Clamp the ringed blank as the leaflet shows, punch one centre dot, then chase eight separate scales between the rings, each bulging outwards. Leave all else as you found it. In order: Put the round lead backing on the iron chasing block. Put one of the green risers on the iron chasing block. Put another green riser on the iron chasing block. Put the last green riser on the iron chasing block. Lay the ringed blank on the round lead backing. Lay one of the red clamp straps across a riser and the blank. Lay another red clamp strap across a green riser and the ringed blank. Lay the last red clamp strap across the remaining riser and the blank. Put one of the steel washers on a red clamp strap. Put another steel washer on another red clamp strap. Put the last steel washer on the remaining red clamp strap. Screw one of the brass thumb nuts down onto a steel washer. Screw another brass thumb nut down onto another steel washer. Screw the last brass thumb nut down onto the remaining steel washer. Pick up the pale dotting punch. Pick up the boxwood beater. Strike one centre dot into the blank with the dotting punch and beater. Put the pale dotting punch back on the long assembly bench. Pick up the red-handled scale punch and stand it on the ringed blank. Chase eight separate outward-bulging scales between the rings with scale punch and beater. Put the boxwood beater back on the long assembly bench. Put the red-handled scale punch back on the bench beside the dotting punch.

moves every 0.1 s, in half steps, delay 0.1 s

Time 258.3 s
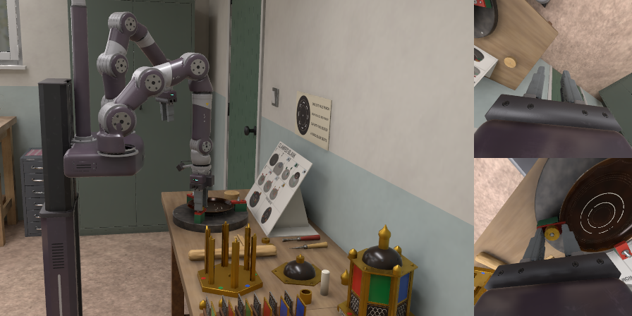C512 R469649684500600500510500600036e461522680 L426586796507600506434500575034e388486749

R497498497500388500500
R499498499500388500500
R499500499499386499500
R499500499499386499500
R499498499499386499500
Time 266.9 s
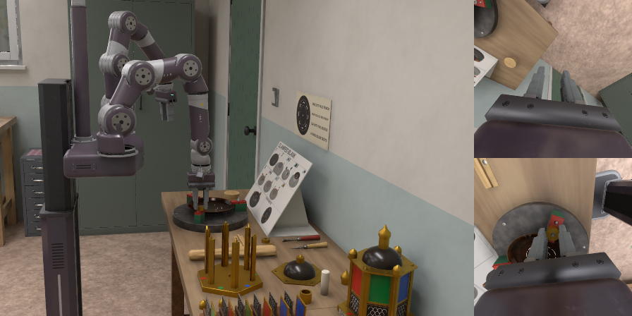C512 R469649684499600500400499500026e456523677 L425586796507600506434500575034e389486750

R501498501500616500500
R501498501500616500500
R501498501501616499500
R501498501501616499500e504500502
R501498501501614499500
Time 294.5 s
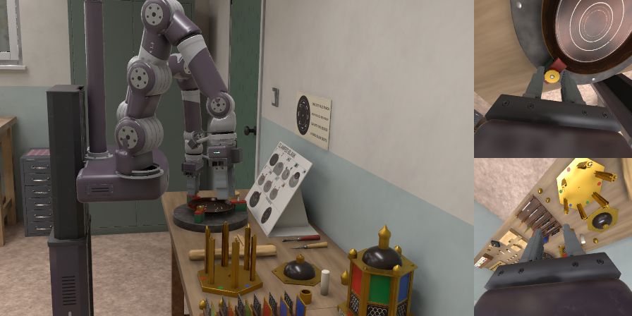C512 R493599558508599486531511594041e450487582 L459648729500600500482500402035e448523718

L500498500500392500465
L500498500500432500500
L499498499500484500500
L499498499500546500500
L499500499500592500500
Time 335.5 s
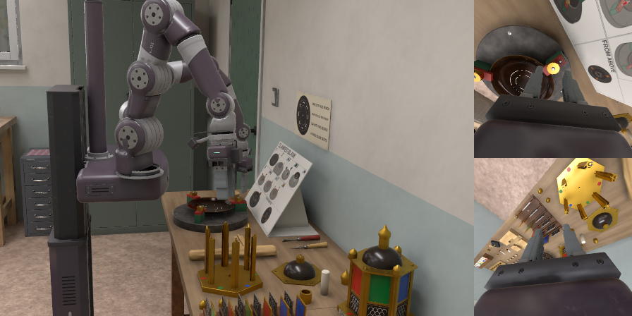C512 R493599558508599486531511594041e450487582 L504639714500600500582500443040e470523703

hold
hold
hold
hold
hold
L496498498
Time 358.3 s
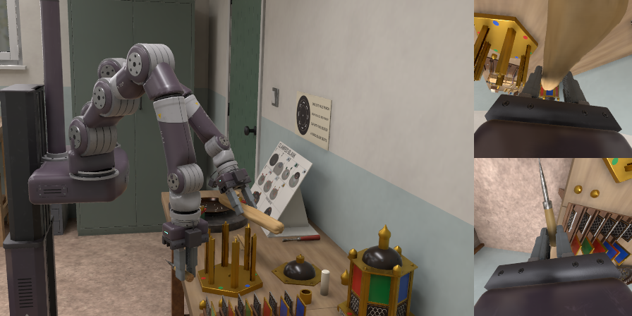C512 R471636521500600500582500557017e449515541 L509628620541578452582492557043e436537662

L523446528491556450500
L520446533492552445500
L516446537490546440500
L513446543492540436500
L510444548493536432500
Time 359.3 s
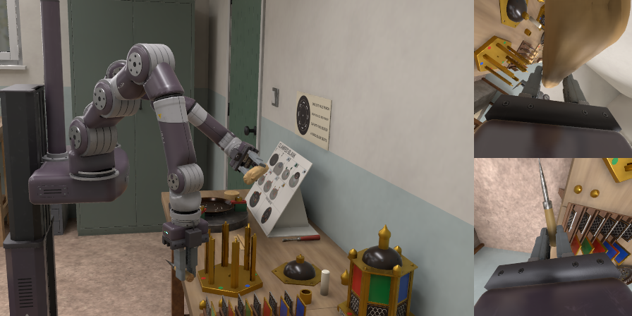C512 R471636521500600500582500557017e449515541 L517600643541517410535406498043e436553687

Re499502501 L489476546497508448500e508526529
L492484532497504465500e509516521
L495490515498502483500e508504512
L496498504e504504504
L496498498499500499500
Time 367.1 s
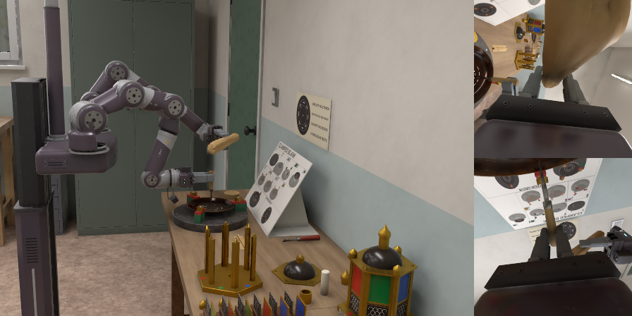C512 R479626710595502530470501595017e438559703 L490595731541500409500400500043e410557769

R497506497
R499506499
R497506500
R497506500
R499506499
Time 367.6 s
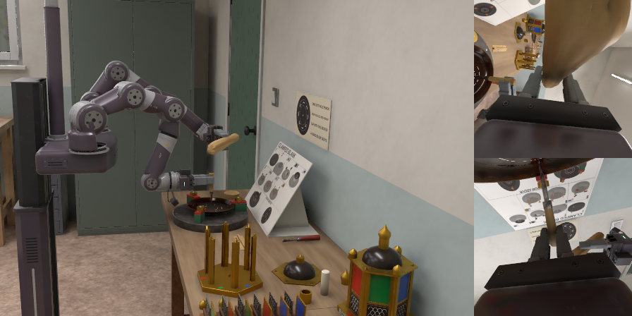C512 R479628710595502530470501595017e439561703 L490595731541500409500400500043e410557769

R499504499
R497498497
hold
R499498499
hold
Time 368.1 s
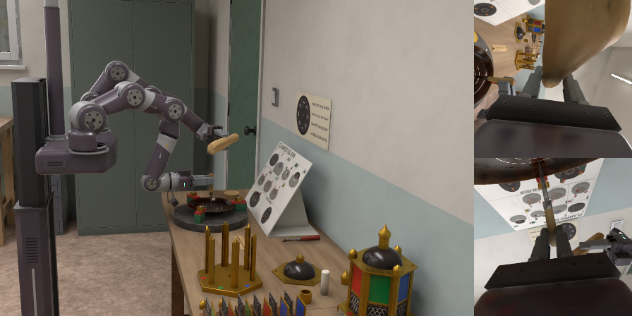C512 R479629710595502530470501595017e439561703 L490595731541500409500400500043e411557769

hold
hold
R499496499 L496492501490504498500
R499492499 L494484506477508497500
R499492496 L494482511469512496500e531534515
R497496494499502501500 L494480511466512496500
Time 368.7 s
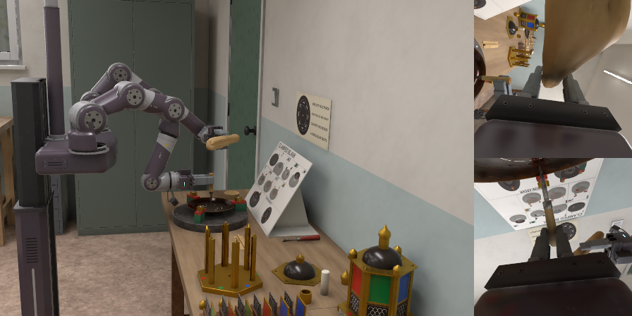C512 R479628709595502530470501595017e439561702 L489593732536487407499401513043e414561771

R499502496 L495482510470510495500
R499506499 L494484506480508497500
L494490503489504500500
L497518497503500500500
Re503500500 L500638486547498503500e514532506
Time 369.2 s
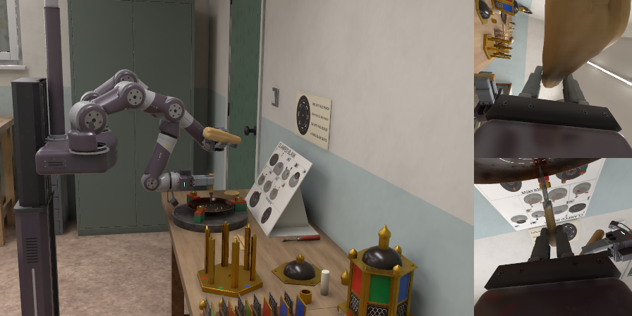C512 R479629709596503529471501596017e439561703 L489592734530473408498404528043e417568772

L502722482578500506500
L499562496521500502500
L497336511446498496500
R496486498 L494320508451500494500
R493468496 L492424497490502498500
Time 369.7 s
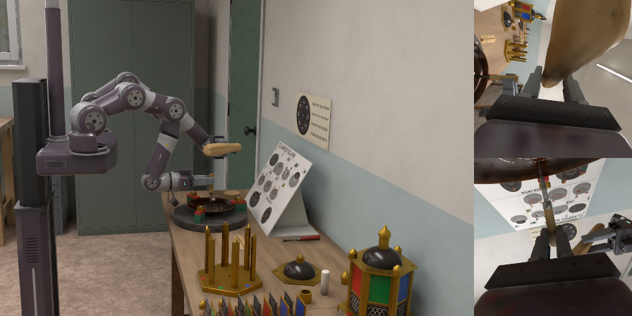C512 R479628709596503529471501596017e439560703 L489594734531477408498403524043e418565773

R497462497 L499502487520502501500
R500466500 L503522486532500502500
R500478500e497484497 L500520489530500502500e503462497
R499488499500500497500 L496514490521500502500
L497506494511500500500
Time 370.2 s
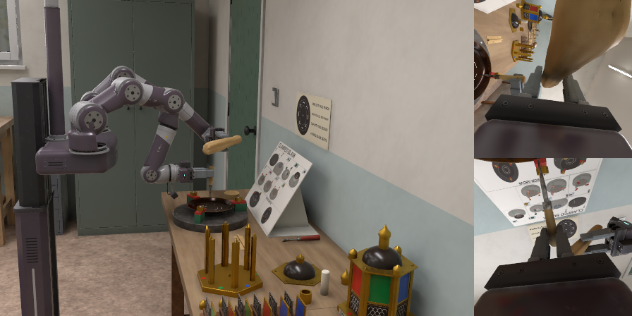C512 R479621709596502529471502596017e438553702 L489597731530498405500400502043e418557772

R496500498
L497496500
hold
R499496499
R499478496 L499476499
R502454493 L499450501500500500500
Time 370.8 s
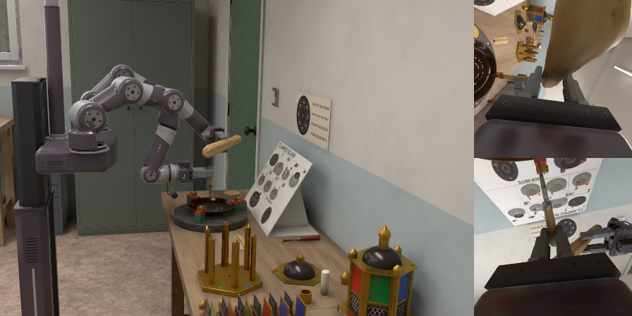C512 R479621709596503529471502596017e438552702 L489597731530500405500400500043e418555772

R519460465497510508500 L473438506
R541486430495522518500 L440440513503502500500
R555512410494526525500 L413448513
R558530404494528531500 L401456512
R559542405492526538500 L398460509
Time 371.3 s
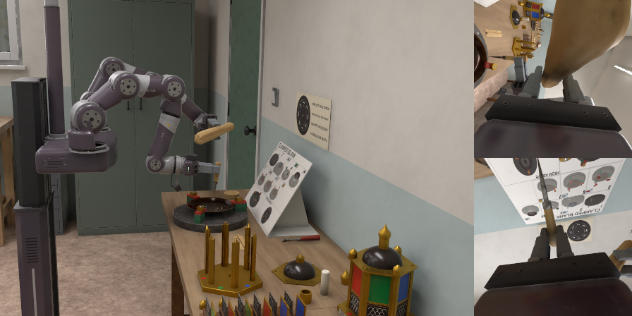C512 R488617694597517515484502599017e442538688 L476583734531502405500400498043e405538772

R558552410492522544500 L399462507
R553558414493518548500 L418466503497502500500
R550564414493516556500 L439474500
R543568418493508565500 L466484499497502500500
R532570420495500573500 L486494500
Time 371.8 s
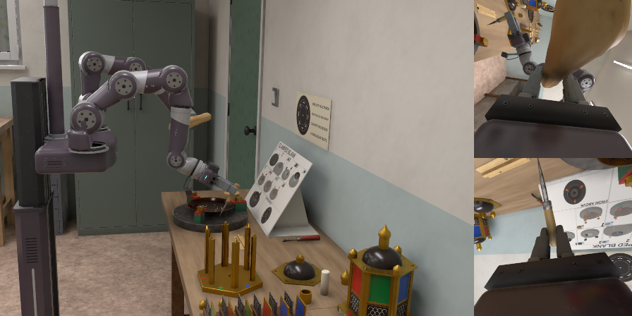C512 R503633671582557496500506600017e446530670 L455575735531501405500400499043e391528770

R509562425495492579500
R486548430495486579500
R461532438497484575500
R441522443498482574500
R436512459498482559500
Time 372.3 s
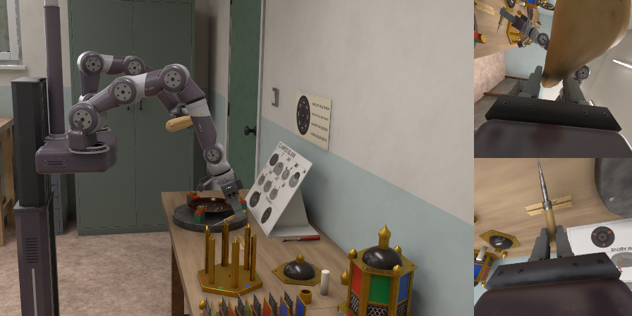C512 R503646654533594498487506599017e449531657 L455575735530501405500400499043e391528771

R447508479499486542500
R466506493498492524500
hold
hold
L497496500
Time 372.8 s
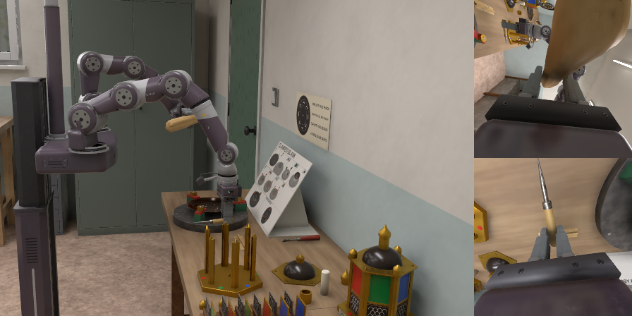C512 R493648648500600499475501597017e451535653 L455575735530501405500400499043e391528770

hold
hold
hold
R497498503 L497498503
hold
hold
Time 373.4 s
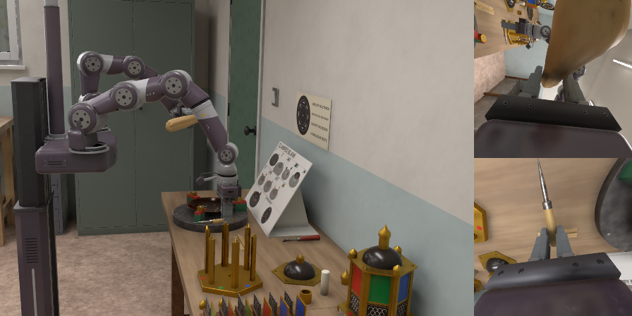C512 R493649649500600499475501597017e451535653 L455575735530501405500400499043e391528771

hold
L497496500 B500497500
B500486500
B500472499
R500502492 B500463499
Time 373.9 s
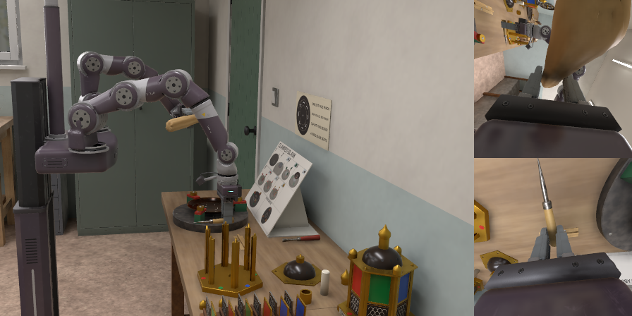C512 R494648644500600499475501597017e452535648 L456575732530500405500400500043e393528765

B500465499
B500477499
R496494507500500500500 B502492499
B509500500
B519501501
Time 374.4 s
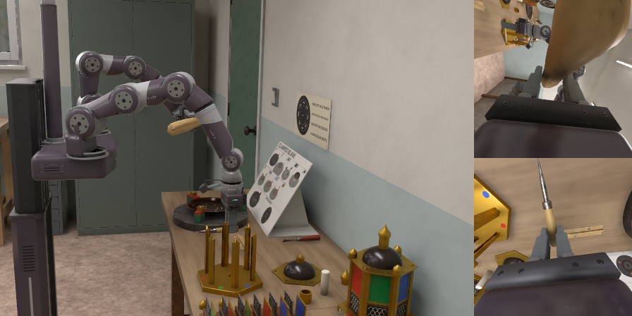C512 R497648632500600500476500597017e455535638 L459575719530501405500400499043e397528756

B530500500
B539498500
B547497500
R504502499 B552497500
B558497500
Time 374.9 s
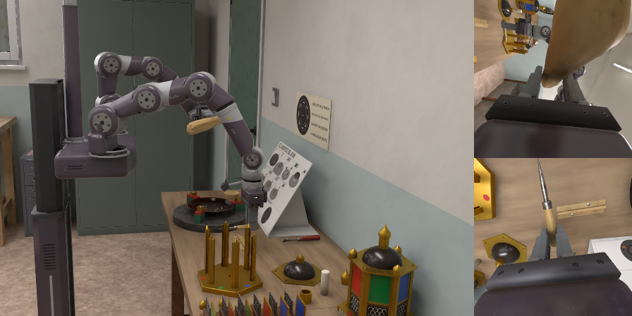C512 R519649636500600500476500597017e477535642 L481575723530501405500400499043e418528759

B560497501
B562498501
B561498500
B559497500
B555497500
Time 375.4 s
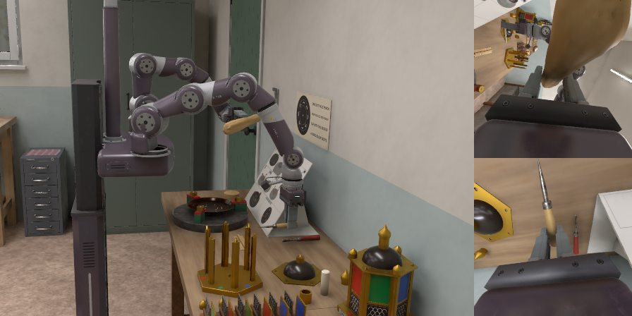C512 R548649642500600500476500597017e503535646 L511575729530501405500400499043e444528764

B549497501
B541498500
B532499500
B523499500
B512499500
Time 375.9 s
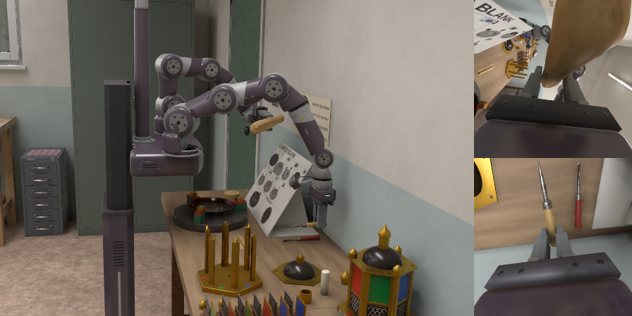C512 R572649646500600500475500597017e529535651 L534575733530501405500400499043e470527768

hold
hold
hold
hold
hold
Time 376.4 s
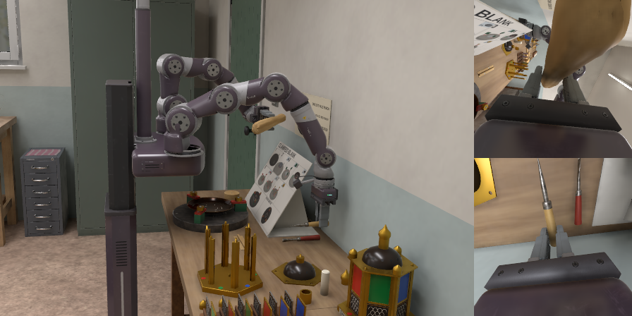C512 R572648646500600500476500597017e530535651 L534575733530501405500400499043e471528768

hold
hold
hold
hold
hold
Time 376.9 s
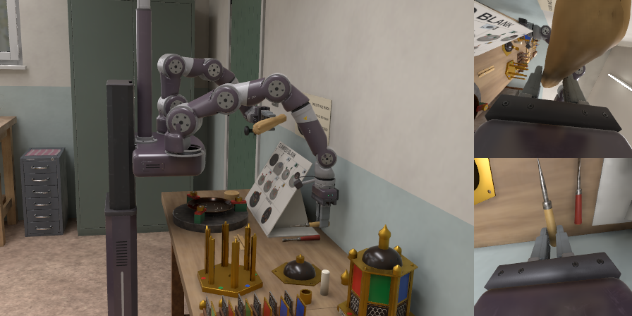C512 R572649646500600500476500597017e530535651 L534575733530501405500400499043e471528768

R497518497
R494538494
R494552494
R497554497
R497548500499500499500
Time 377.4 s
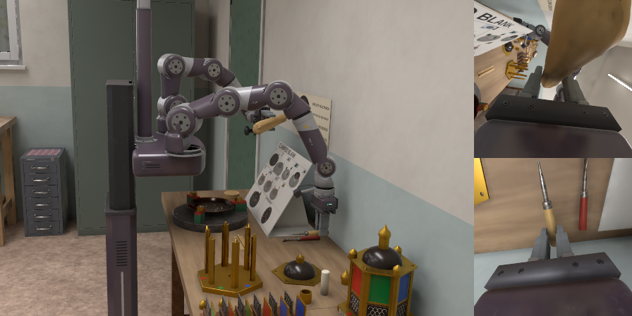C512 R572659645499600500476500597017e533544650 L534575733530501405500400499043e471528768

R499536501
R496530501
R497526500
R499514499
hold
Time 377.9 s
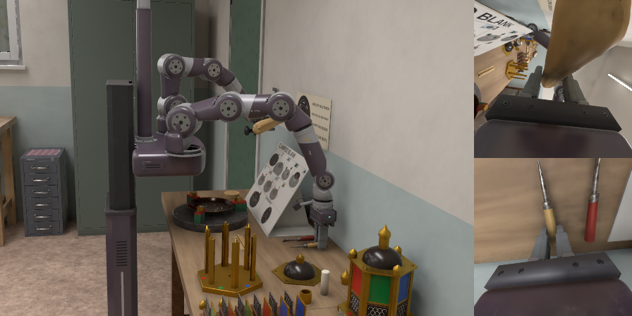C512 R572667645500600499476501597017e534551650 L534575733530501405500400499043e471528768

R499498501
hold
R499498501500500500510
R497498500500500500508
hold
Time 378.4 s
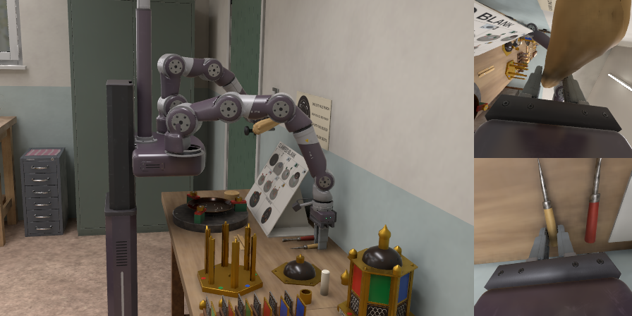C512 R572667645500600499476501597027e534551650 L534575733530501405500400499043e471528768

hold
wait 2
R499494501
R499476501
R497456500
R497436500
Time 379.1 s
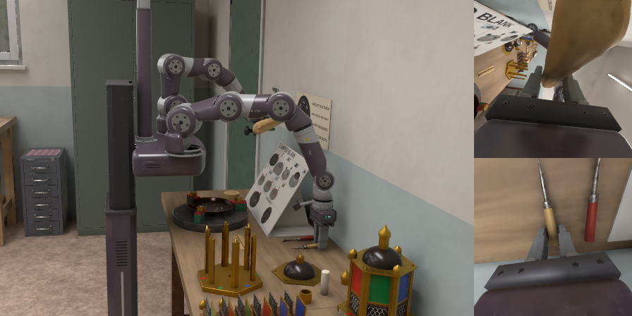C512 R572665645500600499476501597025e534549650 L534575733530501405500400499043e471528768

R494424503503500500511
R478432521511502503500
R464448540520504506500
R461468543521504505500
R468486536518504505500
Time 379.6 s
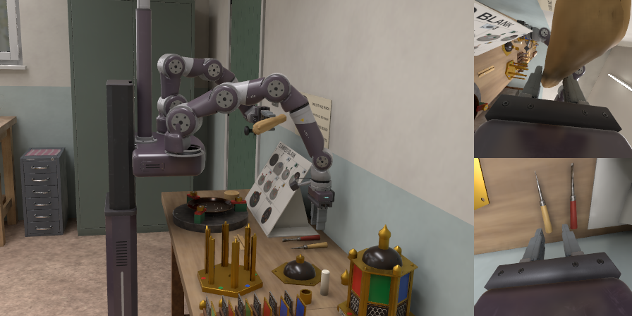C512 R567648651499600509478491597036e529532650 L534575733530501405500400499043e471528768

R481496521511502503500
R491498508
hold
hold
R503514509
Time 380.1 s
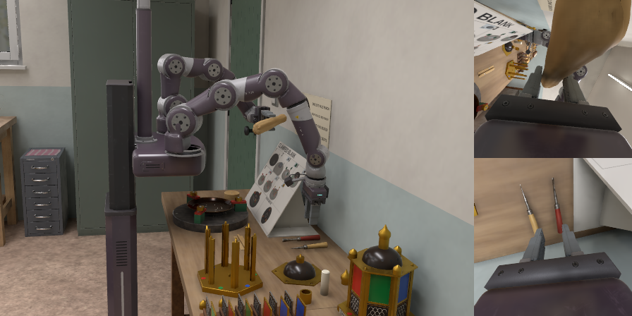C512 R564647654497599515479485597036e528531650 L534575733530501405500400499043e471528768

R509532519
R516548526500498500500
R519554529
R513552526
R507546519
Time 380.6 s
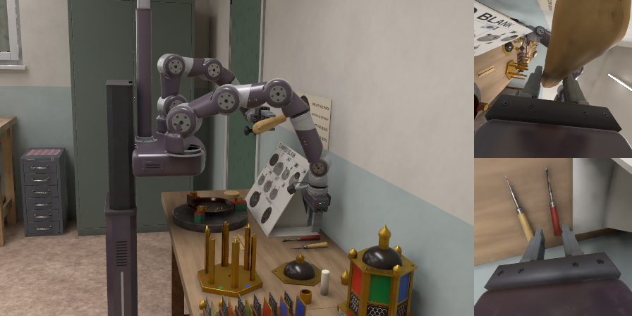C512 R568659660496599515478485596036e533544654 L534575733530501405500400499043e471528768

R503536511
R498528507
R497516503
R499504501500500500500
hold
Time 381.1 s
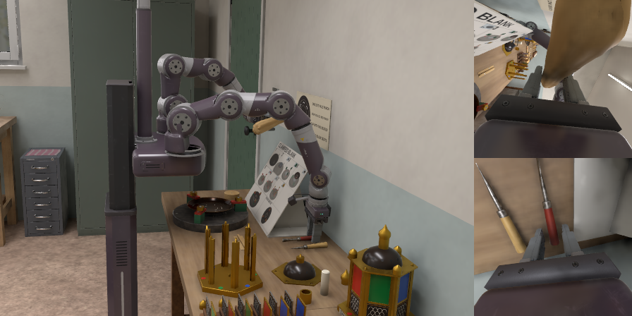C512 R568667662497599515478485596036e534550655 L534575733530501405500400499043e471528768

R497498500500500500464
R497498500
hold
hold
hold
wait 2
